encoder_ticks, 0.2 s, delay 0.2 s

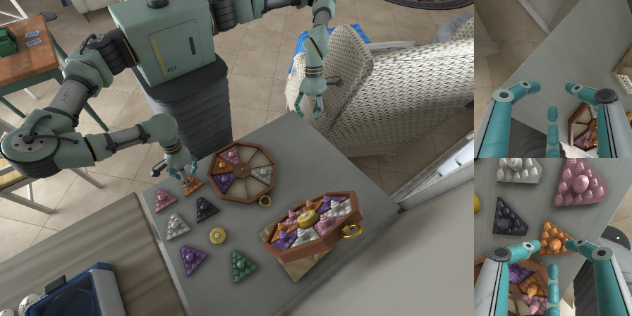R joints 95 41 -117 136 -144 89 85, 383 -183 62, 21 -4 -98, -96 18 -21, 46, tips 0 -31 146, 26 15 146, -27 16 147. L joints 112 73 -122 125 -125 70 21, 455 348 135, 36 -10 -93, 90 -24 38, 46, tips 0 31 146, 27 -16 147, -27 -16 147. Torso joints 358. Base. Camera 792 -199 763, -45 26 -85, 55 83 -3
3126,2515,714,3598,412,3063,3017,46,0,-31,146,26,15,146,-27,16,147,3322,2880,660,3466,626,2848,2286,46,0,31,146,27,-16,147,-27,-16,147,358,0,0,2048

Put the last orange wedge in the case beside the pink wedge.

3102,2510,706,3586,387,3057,3028,38,0,-26,146,22,13,146,-23,13,147,3322,2879,661,3466,626,2848,2287,46,0,31,146,26,-16,147,-27,-16,147,358,0,0,2048
